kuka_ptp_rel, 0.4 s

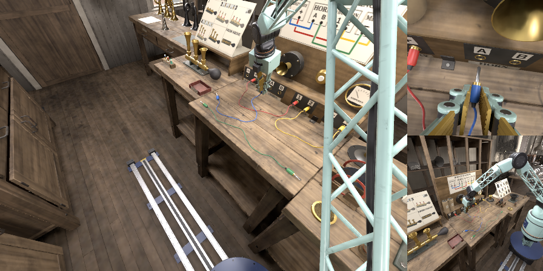R joints -20 43 87 -25 40 68, 945 233 71, 30 -18 -94, -51 -86 0, 15. Torso joints 26. Camera 53 239 603, 61 25 -75, 37 -93 0

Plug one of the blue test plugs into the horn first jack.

PTP_REL {A1 0.81, A2 0.53, A3 -1.03, A4 0.12, A5 -0.41, A6 -1.41}
GRIP(0.0)
